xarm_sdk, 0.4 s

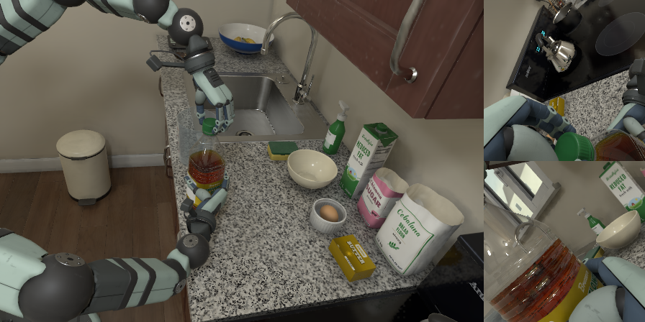R 587 -17 117, -25 96 7, 97 25 -1, 74, tips 13 -1 105, 18 90 102, 4 83 107, -10 85 103. L 591 -23 271, -1 0 -100, -63 78 1, 28, tips 13 -17 104, 18 -57 105, 4 -59 105, -10 -51 101. Camera 461 -630 680, 26 74 -62, 96 -23 13
right.set_servo_cartesian([586.8, -17.5, 116.8, -4.8, -85.9, -70.5])
right.set_gripper_position(784)
right.move_thumb(13.2, -0.8, 105.5)
right.move_index(17.8, 89.5, 102.1)
right.move_middle(3.6, 82.9, 106.9)
right.move_ring(-10.5, 84.5, 103.2)
left.set_servo_cartesian([591.1, -23.0, 271.3, 179.7, -0.4, -141.1])
left.set_gripper_position(297)
left.move_thumb(12.7, -17.1, 104.4)
left.move_index(18.1, -56.8, 105.3)
left.move_middle(3.6, -58.9, 105.4)
left.move_ring(-10.2, -50.9, 101.3)

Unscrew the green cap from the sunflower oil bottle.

right.set_servo_cartesian([586.2, -16.4, 112.9, -14.4, -85.6, -61.7])
right.set_gripper_position(623)
right.move_thumb(11.0, 20.6, 106.5)
right.move_index(16.8, 85.9, 103.2)
right.move_middle(4.5, 68.2, 106.6)
right.move_ring(-10.8, 76.3, 104.8)
left.set_servo_cartesian([590.8, -23.5, 270.6, 179.6, -0.4, -138.2])
left.set_gripper_position(99)
left.move_thumb(20.9, -45.1, 95.1)
left.move_index(16.8, -39.7, 99.2)
left.move_middle(3.3, -48.1, 102.0)
left.move_ring(-9.9, -48.3, 100.6)
